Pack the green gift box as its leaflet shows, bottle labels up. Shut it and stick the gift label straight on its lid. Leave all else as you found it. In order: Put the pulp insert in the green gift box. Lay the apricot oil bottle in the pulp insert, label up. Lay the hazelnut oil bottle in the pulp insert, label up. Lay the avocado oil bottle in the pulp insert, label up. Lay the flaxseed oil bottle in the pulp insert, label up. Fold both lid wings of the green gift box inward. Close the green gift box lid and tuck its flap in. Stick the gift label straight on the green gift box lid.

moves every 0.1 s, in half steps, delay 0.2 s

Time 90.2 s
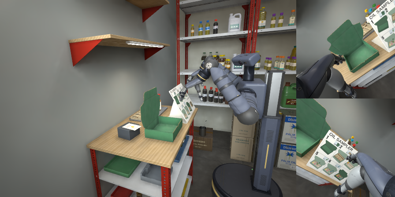C514 R595562585500600500411500545096t515488623i521606624m504606625r487607622l472604602e655525645 L562566486500600500589500455096t515512623i521394624m504394625r487393622l472396602e619577437

hold
R500498500 L500498500
R500490500e500490500 L500490500e500490500
R502482500e500480500 L500480500e500482500
R502474500e500472500 L502472500e500474500
R502466500e500466500 L502466500e500466500
R500456500e500460500 L502458500e500458500
R500450500e500456498 L500450500e500450500
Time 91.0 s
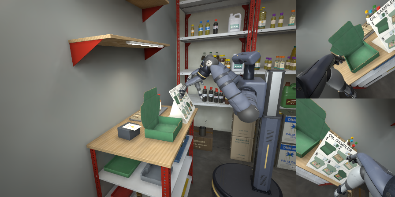C514 R595558585500600500411500545096t515488623i521606624m504606625r487607622l472604602e655521645 L562562486500600500589500455096t515512623i521394624m504394625r487393622l472396602e619573437

R500450500e500456498 L500448500e500448500
R500452500e500456498 L500452502e500452500
R500456500e500458500 L500458502e500458500
R500460502e500458500 L500460500e500460500
R500460502e500458502 L500460500e500460500
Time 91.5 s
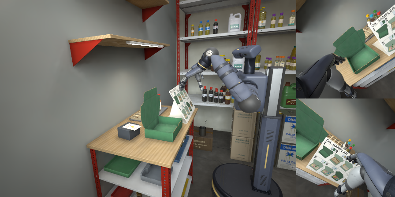C514 R595545585500600500411500545096t515488623i521606624m504606625r487607622l472604602e655510645 L562549486500600500589500455096t515512623i521394624m504394625r487393622l472396602e619560437

R502456500e500458500 L500456500e500458500
R502460500e500460500 L502458500e500460500
R500462500e500460500 L502462500e500462500
R500460500e500458500 L500460500e500460500
R500456500e500458500 L500456500e500456500
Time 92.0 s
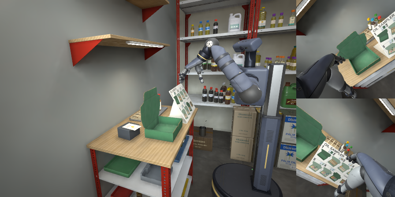C514 R595533585500600500411500545096t515488623i521606624m504606625r487607622l472604602e655498645 L562537486500600500589500455096t515512623i521394624m504394625r487393622l472396602e619549437

R500458500e500458500 L500458500e500458500
R502458500e500458500 L500458500e500460500
R502458500e500458500 L500458500e500458500
R500460500e500460500 L502460500e500460500
R500460500e500460500 L502460500e500460500
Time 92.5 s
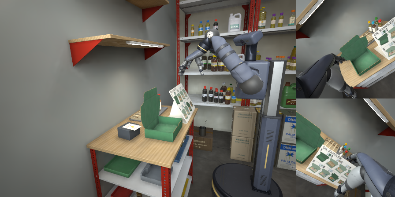C514 R595522585500600500411500545096t515488623i521606624m504606625r487607622l472604602e655487645 L562526486500600500589500455096t515512623i521394624m504394625r487393622l472396602e619537437

R500460500e500460500 L500460500e500460500
R500460500e500460500 L500460500e500460500
R500460502e500460500 L500458500e500460500
R501458502e500460500 L500458500e500458500
R502460500e500460500 L501460502e500462500
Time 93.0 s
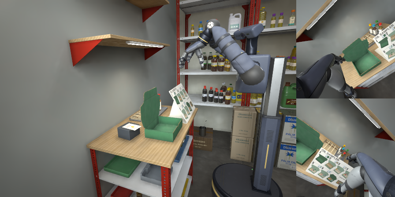C514 R595511585500600500411500545096t515488623i521606624m504606625r487607622l472604602e655476645 L562515486500600500589500455096t515512623i521394624m504394625r487393622l472396602e619526437

R500462500e500460500 L501462502e500464500
R500462500e500460500 L500460500e500462500
R500464500e500462502 L500464500e500464500
R500470500e497464503 L500470500e500472500
R502480500e497472503 L500480500e500482500
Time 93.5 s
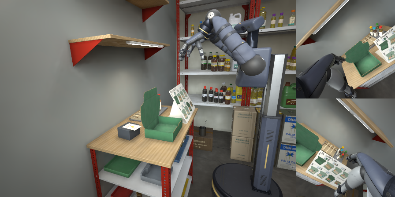C514 R595500585500600500411500545096t515488623i521606624m504606625r487607622l472604602e655465645 L562504486500600500589500455096t515512623i521394624m504394625r487393622l472396602e619515437

R502490500e500486502 L500488500
R500496502
hold
hold
hold
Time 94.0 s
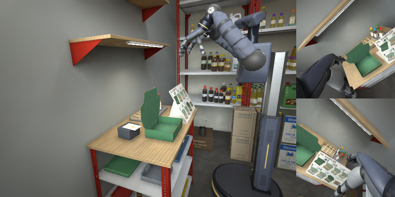C514 R595496585500600500411500545096t515488623i521606624m504606625r487607622l472604602e655459645 L562499486500600500589500455096t515512623i521394624m504394625r487393622l472396602e619511437

hold
B494500505
B484500515
L507498498 B472499528
R513494489 L515496489 B460499539
B451498547
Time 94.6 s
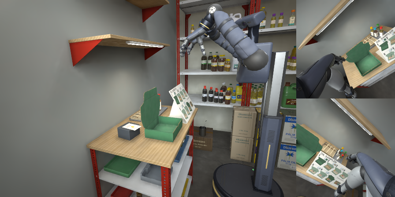C514 R595496583500600500410500543096t515488623i521606624m504606625r487607622l472604602e656459643 L564500483501600500590499457096t515512623i521394624m504394625r487393622l472396602e624510434

B444497553
R507498498 B438497558
B436497559
L503498504 B437496560
B439497558
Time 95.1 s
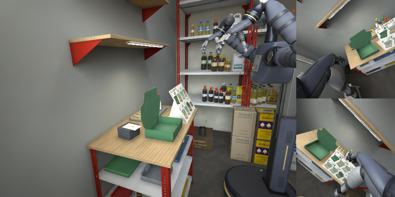C514 R619495552500600500403500526096t515488623i521606624m504606625r487607622l472604602e666459623 L606499448500600500597500474096t515512623i521394624m504394625r487393622l472396602e672511412

B444497551
B452498545
L493500507 B461498536
R490502507 B472499525
B485499513
